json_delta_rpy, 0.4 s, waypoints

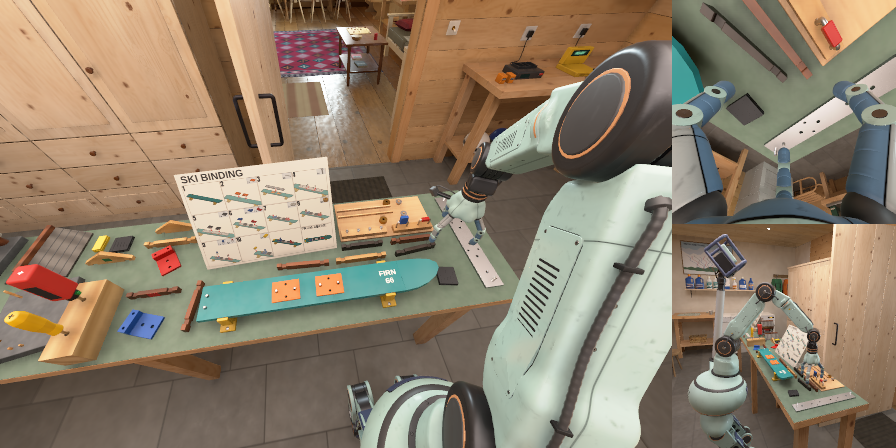R 416 -208 108, -1 1 -100, 30 -95 -1, 119, tips 0 -67 146, 58 34 147, -58 34 147. Base. Head -9 52. Camera 47 199 678, 61 -9 -78, -15 -99 0

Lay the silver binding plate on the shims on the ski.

{"arm": {"position": {"x": 39.3, "y": -142.3, "z": -47.7}, "rotation": {"roll": -0.8, "pitch": -0.5, "yaw": -16.5}, "thumb": {"thumb_x": 0.0, "thumb_y": -0.2, "thumb_z": 0.0}, "index": {"index_x": -0.1, "index_y": -0.3, "index_z": -0.1}, "middle": {"middle_x": 0.0, "middle_y": -0.3, "middle_z": -0.4}}, "base": {"forward": 0.2, "left": 0.1, "turn_left": 0.0}}
